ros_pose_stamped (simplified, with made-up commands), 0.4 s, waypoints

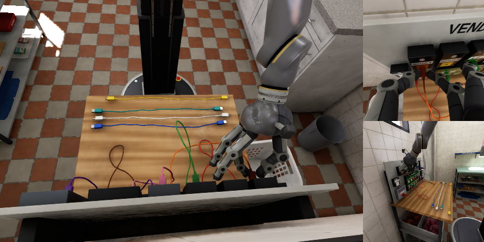R 763 134 1077, 67 -13 -73, -22 -97 -3, 14, tips 0 -20 176, 30 95 177, 0 17 178, -30 95 177. Camera 861 -120 1565, -45 17 -88, 16 98 11
pose: {position: {x: 0.7633, y: 0.1338, z: 1.0774}, orientation: {x: 0.924, y: -0.111, z: 0.365, w: 0.026}}
gripper: {position: 0.0136}
thumb: {thumb_x: 0.0000, thumb_y: -0.0197, thumb_z: 0.1756}
index: {index_x: 0.0303, index_y: 0.0945, index_z: 0.1766}
middle: {middle_x: 0.0000, middle_y: 0.0172, middle_z: 0.1782}
ring: {ring_x: -0.0303, ring_y: 0.0945, ring_z: 0.1766}

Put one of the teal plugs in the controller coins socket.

pose: {position: {x: 0.7234, y: 0.1395, z: 1.1081}, orientation: {x: 0.929, y: -0.053, z: 0.367, w: 0.003}}
gripper: {position: 0.0246}
thumb: {thumb_x: 0.0000, thumb_y: -0.0257, thumb_z: 0.1756}
index: {index_x: 0.0303, index_y: 0.1138, index_z: 0.1657}
middle: {middle_x: 0.0000, middle_y: 0.0233, middle_z: 0.1782}
ring: {ring_x: -0.0303, ring_y: 0.1138, ring_z: 0.1657}
